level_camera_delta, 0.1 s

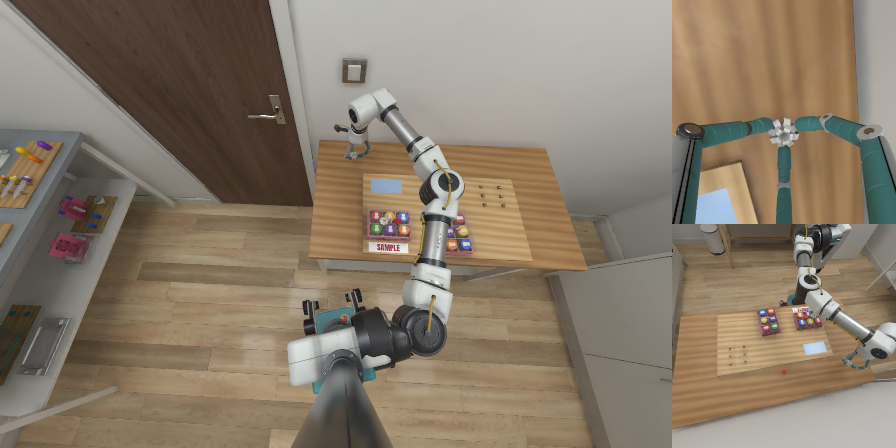R 80 839 658, -2 98 18, 68 -12 73, 29, tips 0 -21 199, 18 10 199, -18 11 199. Base. Camera 899, 0 93 36, 100 0 0

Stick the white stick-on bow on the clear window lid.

R550482455513504502485t500510497i487492495m513493496 B500500500
